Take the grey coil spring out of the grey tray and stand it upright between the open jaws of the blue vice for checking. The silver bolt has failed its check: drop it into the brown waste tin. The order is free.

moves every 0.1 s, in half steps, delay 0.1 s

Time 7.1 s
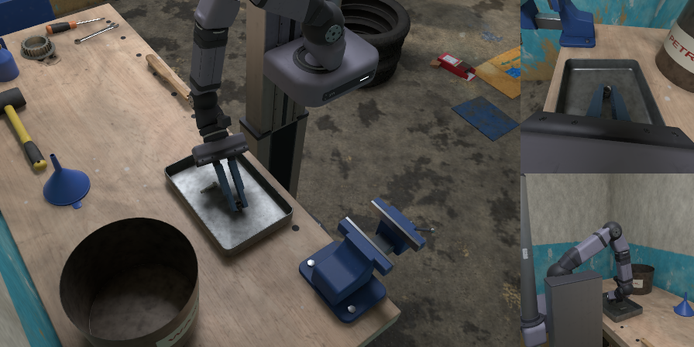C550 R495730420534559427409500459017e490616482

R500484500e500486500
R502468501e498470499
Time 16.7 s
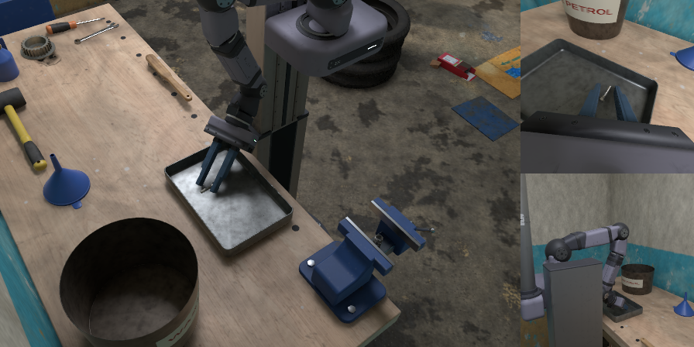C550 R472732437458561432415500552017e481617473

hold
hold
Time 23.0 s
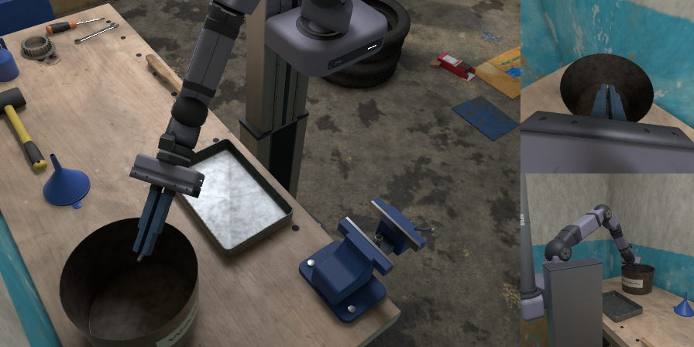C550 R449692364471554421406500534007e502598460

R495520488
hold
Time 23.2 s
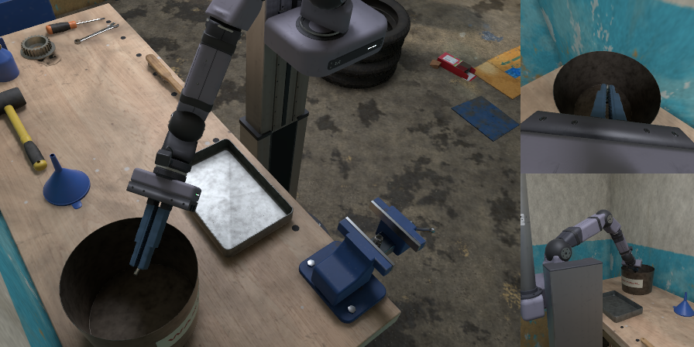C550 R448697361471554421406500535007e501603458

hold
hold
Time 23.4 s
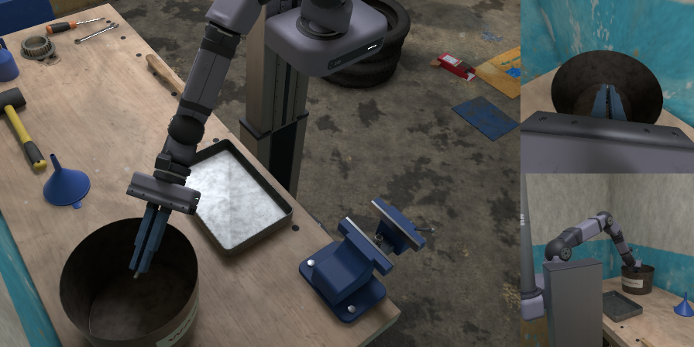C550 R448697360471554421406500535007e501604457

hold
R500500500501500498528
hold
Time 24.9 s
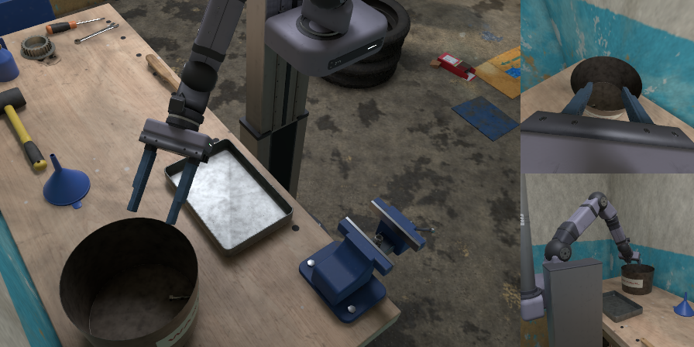C550 R454679379471554421406500535070e507582471

R501500503501500498500
hold
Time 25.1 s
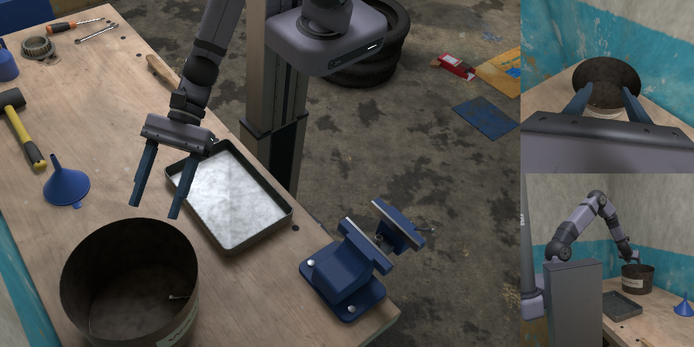C550 R455678380471554421406500535070e508581472

hold
hold
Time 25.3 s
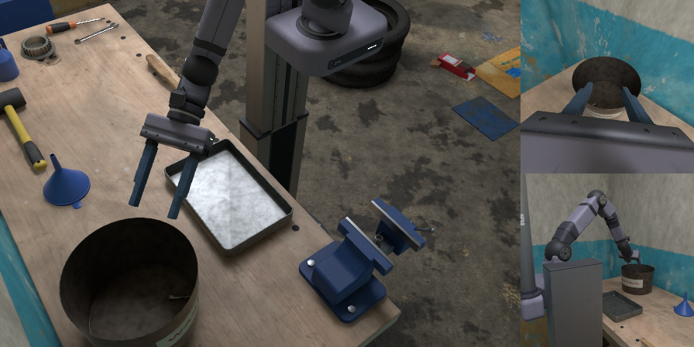C550 R454678380471555421406501535070e508581472

hold
hold
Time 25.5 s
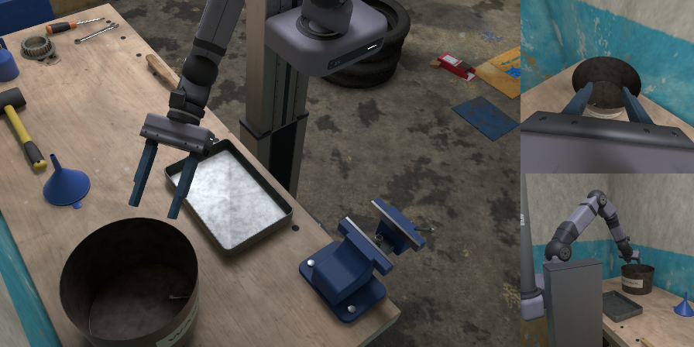C550 R454678380471555421406501535070e508581472

hold
hold
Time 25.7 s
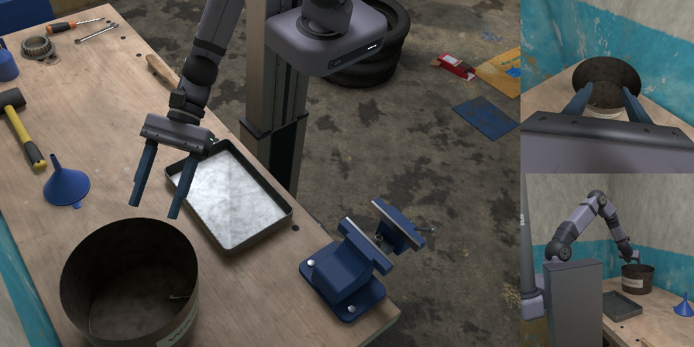C550 R454678380471555421406501535070e508581472

hold
hold
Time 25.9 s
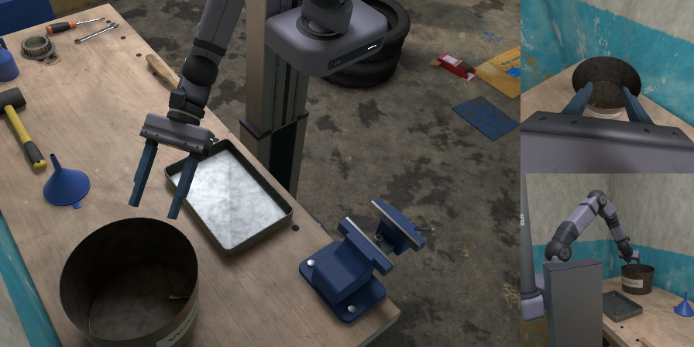C550 R454678380471555421406501535070e508581472

hold
hold
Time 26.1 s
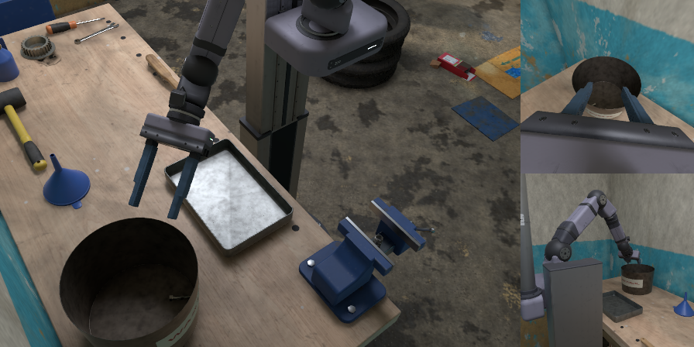C550 R454678380471555421406501535070e508581472

done
